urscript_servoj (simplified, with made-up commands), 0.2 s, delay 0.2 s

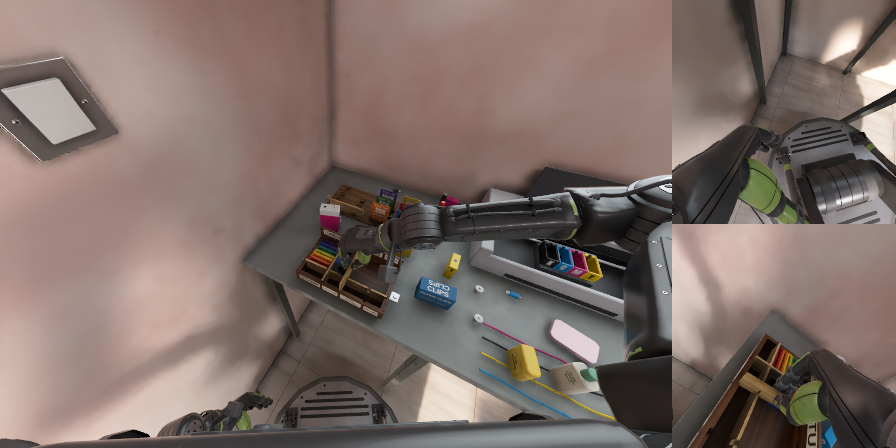R joints 94 45 -112 123 59 -35 34, 397 -51 863, 3 6 -100, 51 86 7, 0, tips 15 41 123, 24 53 126, 6 53 124, -11 43 56, -22 42 51. L joints -44 12 5 107 42 -55 7, 109 187 556, -40 -54 -74, -85 -8 52, 96, tips 15 12 123, 21 -106 124, 4 -106 125, -13 -107 122, -28 -104 102. Torso joints 375. Base. Head -2 48. Camera 99 -3 1343, 67 -2 -74, -3 -100 0
right: servoj([1.6352, 0.7808, -1.9501, 2.1452, 1.0364, -0.6176, 0.5931])
right: rq_move(255)
right: set_thumb([0.015, 0.041, 0.123])
right: set_index([0.024, 0.053, 0.126])
right: set_middle([0.006, 0.053, 0.124])
right: set_ring([-0.011, 0.043, 0.056])
right: set_little([-0.022, 0.042, 0.051])
left: servoj([-0.7649, 0.2150, 0.0797, 1.8629, 0.7268, -0.9653, 0.1248])
left: rq_move(0)
left: set_thumb([0.015, 0.012, 0.123])
left: set_index([0.021, -0.106, 0.124])
left: set_middle([0.004, -0.106, 0.125])
left: set_ring([-0.013, -0.107, 0.122])
left: set_little([-0.028, -0.104, 0.102])
set_torso([0.375])
set_base([0.000, 0.000, 0.0000])
set_head([-0.0337, 0.8336])

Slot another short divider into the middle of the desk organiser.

right: servoj([1.6242, 0.7807, -1.9600, 2.1207, 1.0663, -0.5878, 0.5638])
right: set_thumb([0.021, 0.084, 0.095])
right: set_index([0.017, 0.027, 0.112])
right: set_middle([0.004, 0.032, 0.111])
right: set_ring([-0.011, 0.043, 0.055])
right: set_little([-0.021, 0.041, 0.052])
